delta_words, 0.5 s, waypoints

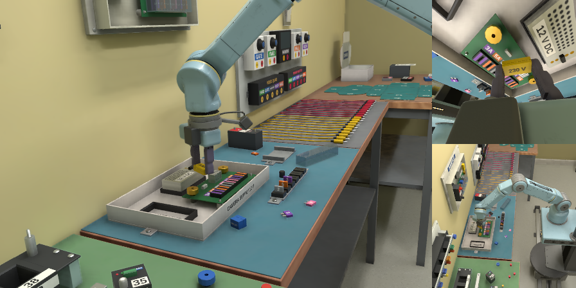R -33 278 809, 0 100 0, -57 0 82, 41. Base. Camera 342, -2 27 96, 100 6 0

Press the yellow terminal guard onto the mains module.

R left 20 up 1 away 66 ccw 21 close 9
